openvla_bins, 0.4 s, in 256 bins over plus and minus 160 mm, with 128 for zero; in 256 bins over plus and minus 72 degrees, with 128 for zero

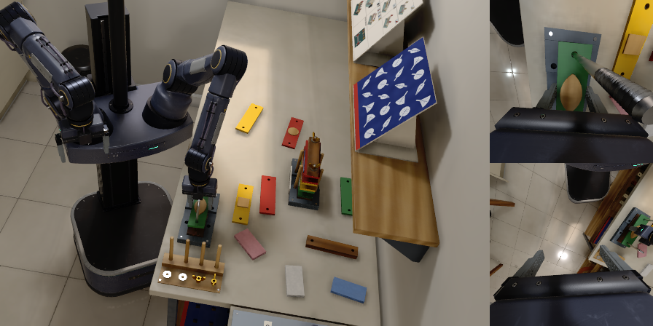R -455 -29 1543, -13 68 72, 90 -22 37, 110. L -151 144 1860, -3 69 72, 99 10 -6, 55. Base. Camera 1535, 13 -68 -72

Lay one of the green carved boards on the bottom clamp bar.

128 128 128 128 128 128 255 125 140 141 128 128 128 92 128 128 128
